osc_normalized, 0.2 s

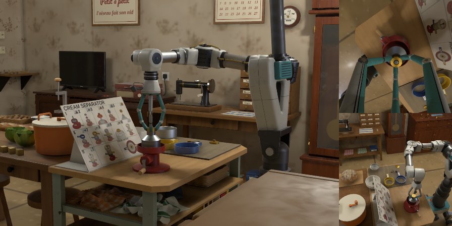R 483 166 175, 0 0 -100, 54 -84 0, 27, tips 0 -17 198, 18 11 199, -19 11 199. Base. Camera -628 1770 526, 53 -83 -14, -84 -54 1

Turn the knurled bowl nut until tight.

[0.005, 0.004, -0.001, -0.001, 0.003, -0.614, 0.87, 0.000, 0.000, 0.000, 0.000, 0.000, 0.000, 0.000, 0.000, 0.000, 0.000, 0.000, 0.000]
